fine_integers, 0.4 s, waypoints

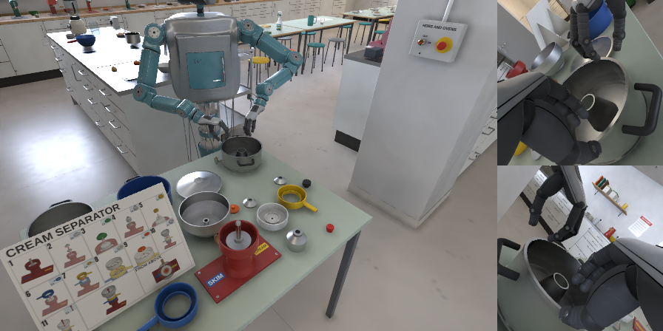R 469 17 124, 23 36 -91, 48 77 42, 32, tips 15 23 124, 21 71 125, 4 70 125. L 447 165 126, 7 -7 -99, -76 64 -10, 33, tips 15 -23 124, 21 -71 125, 4 -70 125. Base. Camera 1702 -151 824, -80 19 -57, 24 97 0
46895,1654,12445,8158,28352,6285,3223,1510,2346,12411,2104,7088,12496,419,7048,12480,44691,16525,12558,-12992,28126,-1431,3278,1529,-2282,12390,2104,-7086,12496,428,-7034,12477,0,0,0

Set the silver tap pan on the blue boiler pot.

46886,1608,11950,8173,28345,6326,2648,1507,2726,12412,2104,6699,12497,419,6651,12480,44637,16471,11978,-13001,28125,-1429,2701,1528,-2666,12390,2104,-6699,12497,428,-6638,12478,-1,-1,0
